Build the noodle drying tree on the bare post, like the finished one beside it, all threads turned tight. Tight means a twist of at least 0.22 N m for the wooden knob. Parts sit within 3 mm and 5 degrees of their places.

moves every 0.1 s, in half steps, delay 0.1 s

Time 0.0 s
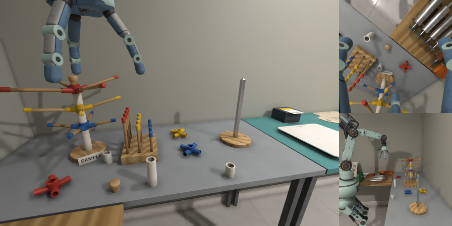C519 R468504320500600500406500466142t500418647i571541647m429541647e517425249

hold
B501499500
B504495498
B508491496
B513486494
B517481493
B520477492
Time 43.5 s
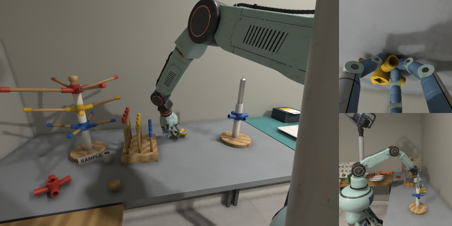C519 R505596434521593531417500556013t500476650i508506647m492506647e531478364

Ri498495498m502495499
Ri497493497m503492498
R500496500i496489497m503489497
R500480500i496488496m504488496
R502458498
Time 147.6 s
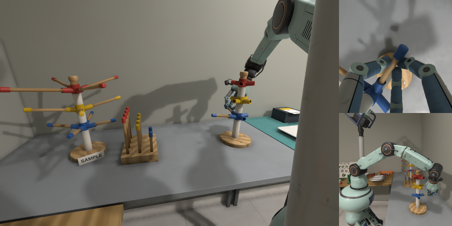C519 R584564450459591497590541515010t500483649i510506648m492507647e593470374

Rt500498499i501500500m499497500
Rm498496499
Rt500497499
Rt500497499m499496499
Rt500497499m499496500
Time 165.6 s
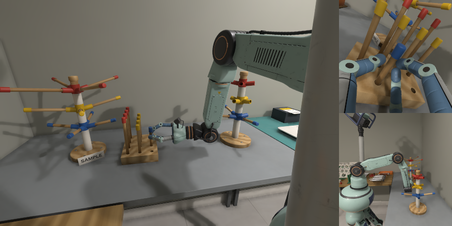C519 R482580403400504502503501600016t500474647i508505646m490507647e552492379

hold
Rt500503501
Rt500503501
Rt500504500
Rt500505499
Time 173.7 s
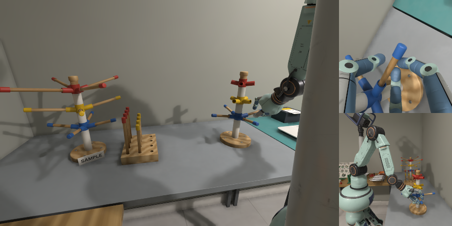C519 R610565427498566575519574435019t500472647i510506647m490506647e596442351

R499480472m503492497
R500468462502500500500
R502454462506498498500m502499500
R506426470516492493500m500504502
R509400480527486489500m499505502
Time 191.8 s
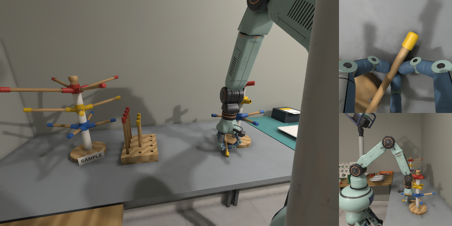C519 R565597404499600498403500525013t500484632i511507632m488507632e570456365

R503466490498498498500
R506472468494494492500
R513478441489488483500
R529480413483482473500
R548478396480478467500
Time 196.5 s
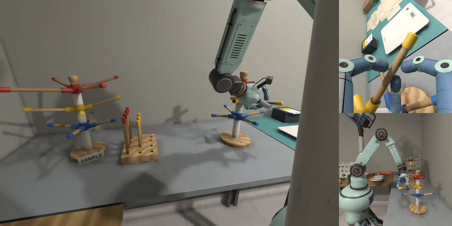C519 R603546402587544523467586460022t500479632i515510632m484510632e562441349

hold
hold
hold
Rt500499502i502501502m498500502
Rt500488509i511506509m489506509
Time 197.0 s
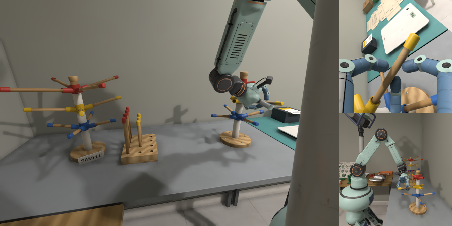C519 R603546402587544523467586460025t500479633i517511632m483510632e562441349

Rt500470515i529516516m471516516
Rt500453514i541523514m460523514
Rt500453506i543525505m457525505
Rt500471500
Rt500484497
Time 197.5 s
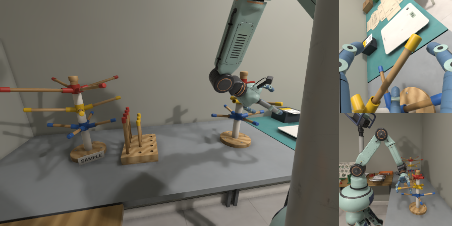C519 R603546402587544522467586460136t500425649i566538648m434538648e562441349

Rt500493498i505503499
hold
Ri501500500
R494498498t500510500i492495500m508495500
R478494493t500513500i490494500m510494500
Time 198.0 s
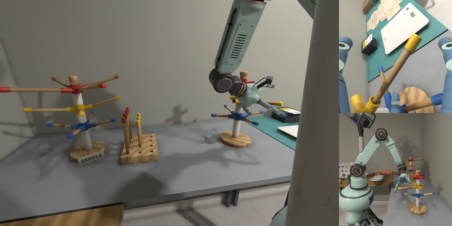C519 R602546402587544522467586460142t500420647i569540647m431540647e562441349

R463490488500502502500t500512500i491494500m510495500
R449490481498506504500t500508499i491495499m509495499
R439498471495514512500t500506500i491495500m509495500
R428514460495528528500t500505500i491495500m509494500
R420528454492540542500t500505500i490494500m510494500
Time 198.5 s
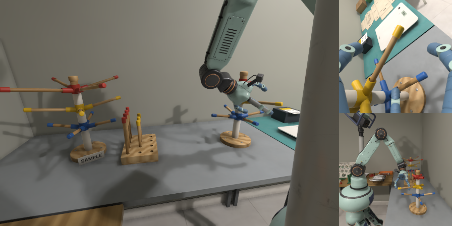C519 R587546395584553512454581463109t500436647i554531647m447531647e557439345

R416534459493548548500t500506500i490494500m510494500
R414536467493552550500t500508500i490494500m510494500
R413536477493554550500t500508500i490494500m510494500
R415532483491554550500t500508500i490494500m510494500
R417530488489554550500t500508500i490494500m511494500
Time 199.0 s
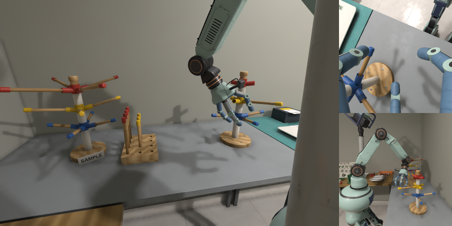C519 R560556385544585472411545496076t500448647i538522647m463521647e558440346

R416530492489554550500t500508500i489494500m511494500
R416530494487554549500t500511500i489494500m511494500
R416530494483554551500t500512500i489494500m511494500
R418528494481550551500t500512500i489494500m510494500
R418528494481552551500t500512500i495497500m505497500
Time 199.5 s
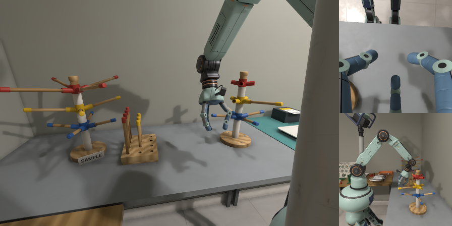C519 R538564382491587452406509534045t500462647i524514647m477513647e562445354

R420526494481552549500t500513500i495497500m504498500
R420526494479552549500t500512500
R422526498477554549500t500504498i491495497m508495497
R428526506478556545500t500502500i499499500m501499500
R433526512478558543500t500502500i501500500m499500500
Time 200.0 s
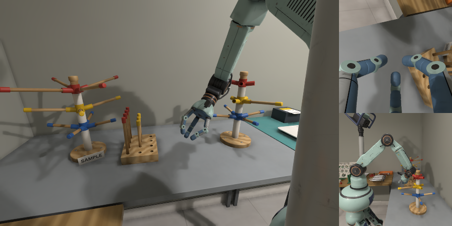C519 R513570382430558459440484579026t500475646i516510646m483509646e565456364

R433526518478558541500
R440524531476558539500
R442520543474558541500
R441512559474554543500
R441502563478544541500
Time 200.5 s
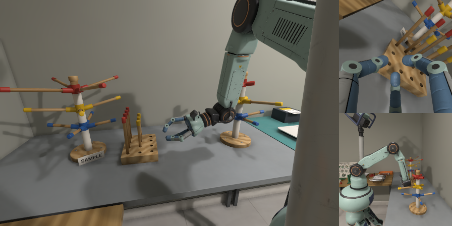C519 R496573392404524489487491599028t500478646i519511647m481511647e562474375

R439494555482530537500
R442490539489518527500
R447496519493508516500
R462500504
R482500501
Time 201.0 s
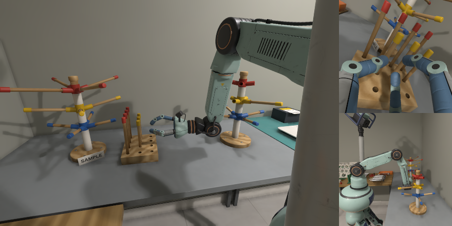C519 R482572401400504502502500600028t500478646i519511647m481511647e553485377

R494500500500502500500
hold
hold
Rt500494500i493496501m507496501
hold
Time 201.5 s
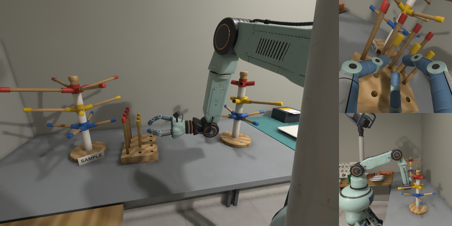C519 R481572401400504503503500600027t500477647i518510647m482510647e552485377

Ri493496500
Rt500498500i493496499m507496499
hold
hold
hold
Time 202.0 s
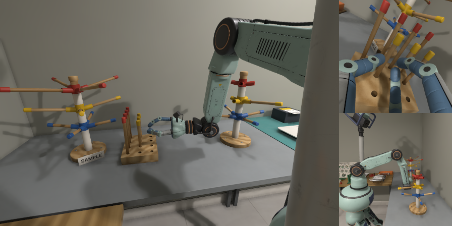C519 R481572401400504503503500600016t500472646i509505647m491505647e552485377

hold
hold
R484502501
R468502500
R458502500
R458502500498500500500
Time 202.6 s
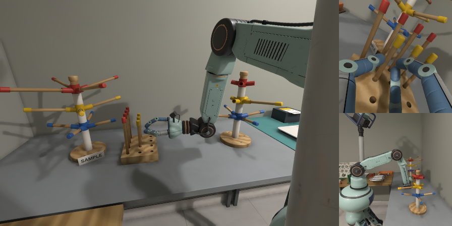C519 R475572401400504503503500600016t500472646i508505647m491505647e548486376

R464502500
R476500501
R488500499
R496500500
hold
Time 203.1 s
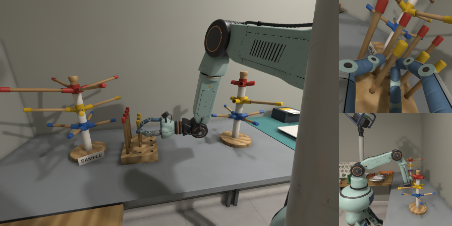C519 R469572401400504503503501600016t500472646i508505647m491505647e545487375

hold
Rt500502502
hold
Rt500502501
Rt500503501
Rt500503501
Rt500503501
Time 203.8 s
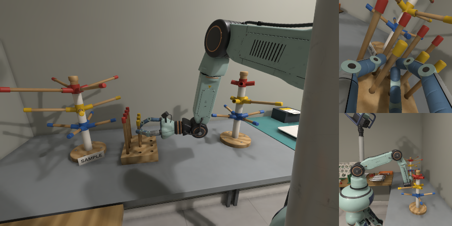C519 R469572401400504503503501600013t500476649i508505647m491505647e545487375

Rt500505500
Rt500506499
Rt500507499
Rt500508498
Rt500509497i501500499
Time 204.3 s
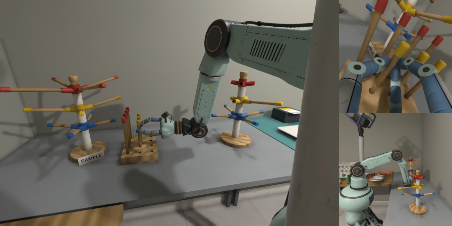C519 R469572401400504503503501600010t500481649i508506647m492506647e545487375

Rt500510496i502499500m500499499
R500496500t500510495i503497499m499498499
R500480498t500510495i502496499m499496499
R500462496i500495499
R500450496
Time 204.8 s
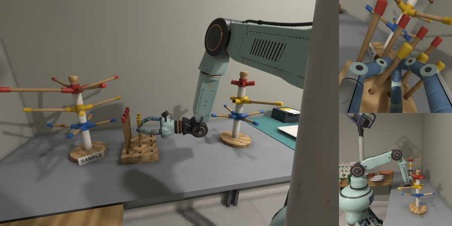C519 R469569401400504503503501600010t500484648i509508646m491507647e545483373

R504446494500496496500
R520448493501486486500
R543454490501476472500
R567458490504468460500
R587460491509464450500
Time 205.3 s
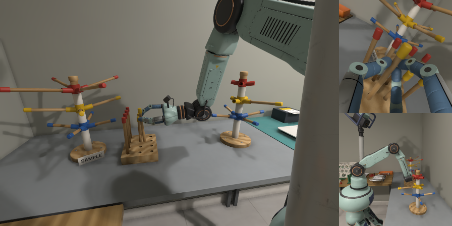C519 R476556398402519491490500600010t500484648i509508647m491507647e554464367

R598458495511464445500
R606456500513466443500
R612456504515468439500
R612460504515470439500
R612464504517474437500
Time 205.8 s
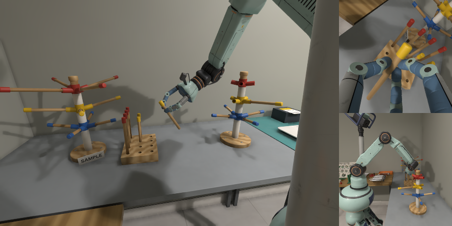C519 R505546397431566469461502592010t500484648i509508647m491507647e565444353

R610470504519476437500
R612472506519476437500
R610474508517476439500
R599480513513478447500
R587490519508482456500
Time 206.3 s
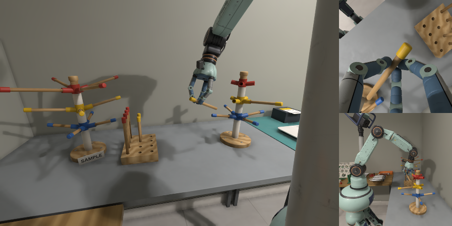C519 R536538399483595473446514583010t500484648i509508647m491507647e567435342

R563504521503490474500
R541514520
R523512513500498496500
hold
hold
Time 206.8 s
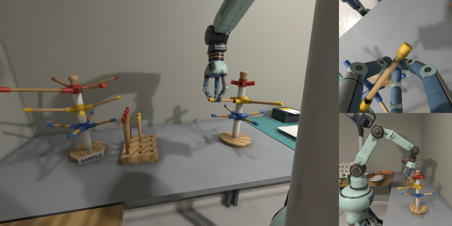C519 R549540403500597475443520580010t500484648i509508647m491507647e567436344

hold
R504504502500496500500
R510508505500494500500
R510506507
R510504507
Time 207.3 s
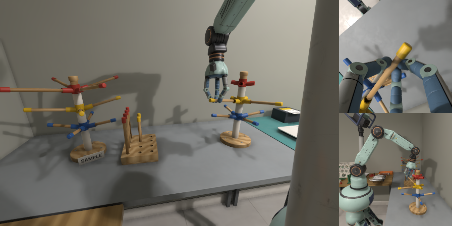C519 R551541404501597476441520578010t500484648i509508647m491507647e567437345

R512502507
R516502509
R519504513
R521506515
R521504515
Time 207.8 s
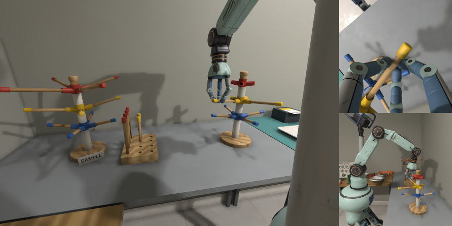C519 R555542407501597476441520578010t500484648i509508647m491507647e569438347

R521504515
hold
R504502504
hold
R500500500
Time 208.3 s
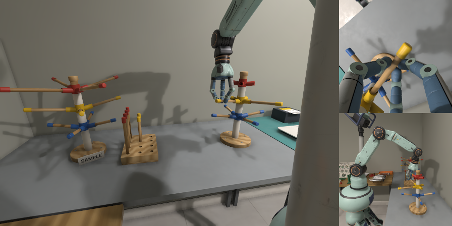C519 R558542409501597475441520578010t500484648i509508647m491507647e570439349

Rt500497499i500497500m500497500
Rm501495500
Rt500497499
Rt500497499m500495499
Rt500497499
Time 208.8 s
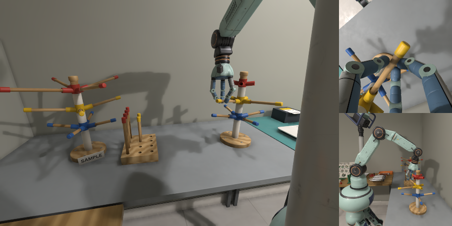C519 R558542409501597476441520578011t500479647i509505647m492504647e570439349

Rt500497499
Rt500496499i500499500m499499499
R500500500500500502500t500495500m499501500
Rt500494501m499503500
Rm499504501
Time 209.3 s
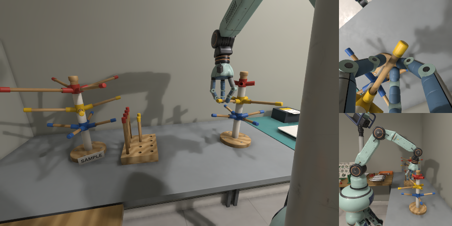C519 R558542409500597476441520578017t500471647i509504647m491505646e570439349

Rm500503501
Rm501500500
hold
R500498500
R498484506500500498500m500499500
R495470512
R491460516
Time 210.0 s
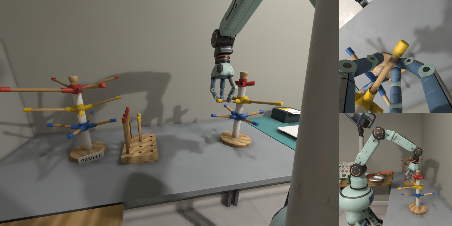C519 R558539410501597476441520578018t500470647i509504647m491505647e570439348

R485460517500502506500t500501500
R465470526497508518500
R442488531494514532500
R416512532490516544500t500501500
R400534529485516551500
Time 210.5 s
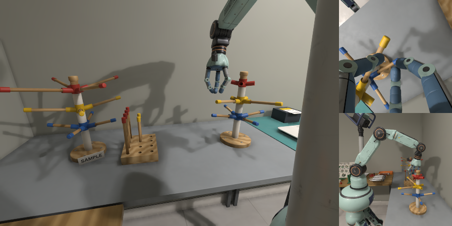C519 R544534417478594472444511582017t500471647i509504647m491505647e570443354

R394550528483518553500
R395558524483518551500
R395562522483516547500
R395564520486514545500
R395566518488516545500
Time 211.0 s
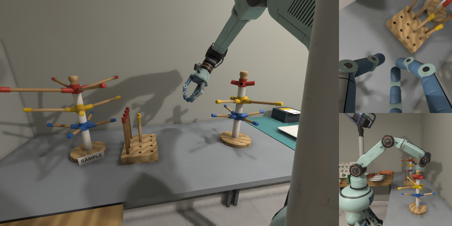C519 R517547423440572466453503588016t500471647i509504647m491505647e566463369

R397566515488518545500
R399566509487522549500
R402568505485526553500
R412566501483528551500
R426560498485530547500
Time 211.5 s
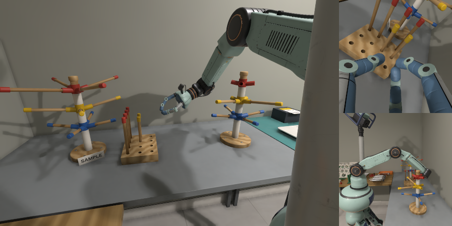C519 R489563426410534473470498596016t500471647i509504647m491505647e559487379

R442544495490524534500
R458528494495514518500
R476512495
R492506498498502502500
hold
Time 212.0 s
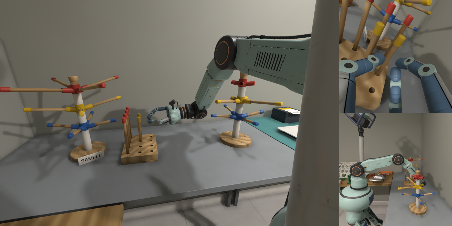C519 R477570425402513485485500599016t500471647i509504647m491505647e554496380

hold
R484502499
R466504496
R458506496500502500500
R458506496
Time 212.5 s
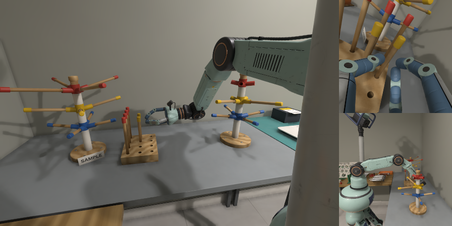C519 R472571425402513485485500599016t500471647i509504647m491505647e551498380

R466504496
R476502497
R488502497
hold
R500500500
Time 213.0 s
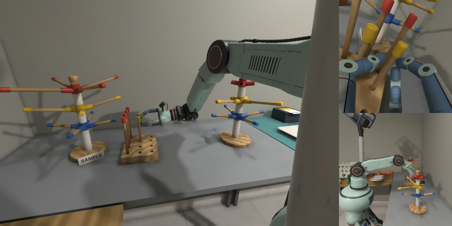C519 R465572424402512486486500599016t500471647i509504647m491505647e548499379

hold
Rt500503501
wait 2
Rt500503501
Rt500503501
Rt500503501
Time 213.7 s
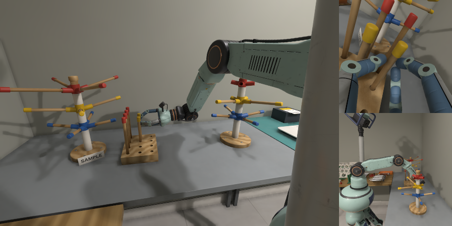C519 R465572424402512486486500599014t500475648i509504647m491505647e548499379

Rt500505500
Rt500506499
Rt500506499
Rt500507498i500498500
Rt500508498
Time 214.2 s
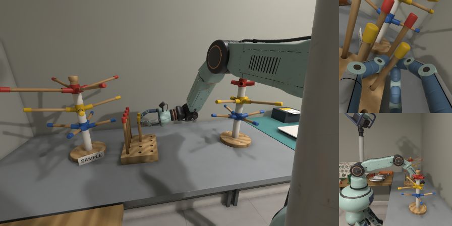C519 R465572424402512486486500599011t500480649i509505647m491505647e548499379

Rt500509497m500499500
Rt500509496m501498499
R500496500t500510496m501496499
R500478498
R500458498
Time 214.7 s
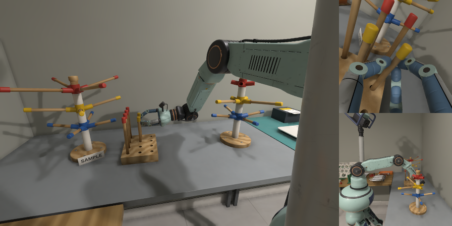C519 R465570424402512486486500599010t500484648i509507648m491507647e548497378

R502448498498500498500
R508444502496500496500t500507497m500497499
R529448522489502485500t500508497m501495498
R554456541479504473500
R581458558474506459500t500509496m501494498
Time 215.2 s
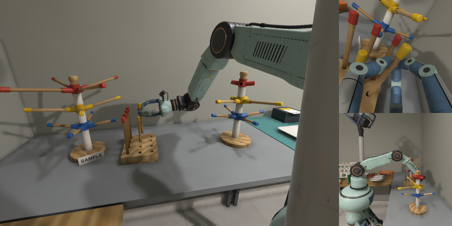C519 R470558427403519486487508599010t500484648i509507648m491507647e552483376

R600462569471510448500t500510496m502494498
R610466570471514444500
R615468568475516443500
R617468564479520445500
R617468560483524447500
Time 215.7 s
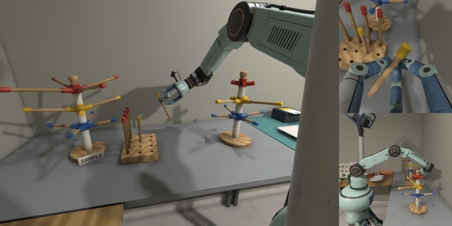C519 R499549445420559487509533594010t500484648i509507648m492507647e564474376

R619468554487528447500
R619468552491532447500
R620470546491536447500
R622474543491540447500
R616478534495544446500
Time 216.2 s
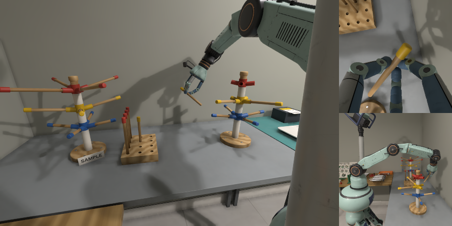C519 R536541461459591498556527578010t500484648i509507648m492507647e570473376

R613482528497544446500
R595486515498538454500
R576494504500530462500
R551504489499518476500
R529514476499508490500
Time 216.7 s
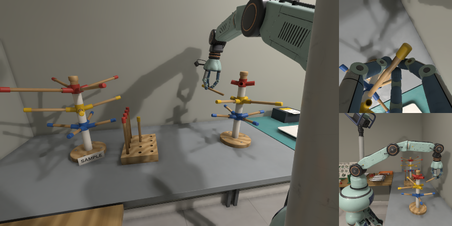C519 R561538464495600504583501556010t500484648i509507648m492507647e571470374

R513512481500502496500
hold
hold
hold
R498500500
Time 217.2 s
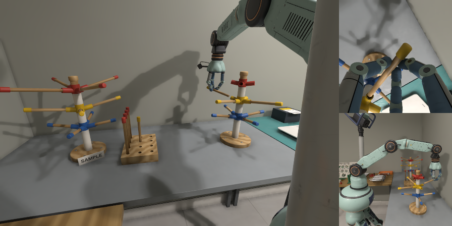C519 R563539462497600505584500555010t500484648i509507648m492507647e572466372

hold
R502502498500498500500
R506504492502494500500
R509506488504494502500
R507504488
R507502488500500500500
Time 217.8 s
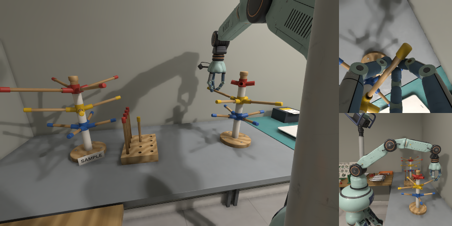C519 R564540460496600506582500558010t500484648i509507648m492507647e573462370

R509502486
R511504483
R515504479
R517504477
R517504479
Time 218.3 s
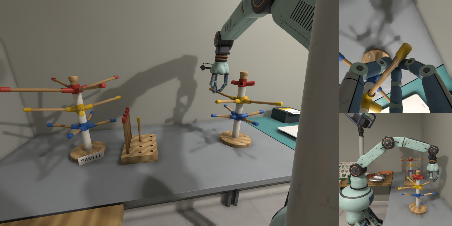C519 R567541455496600506582499558010t500484648i509507648m492507647e574457366

R511504485
R504500492
R500500498
hold
hold
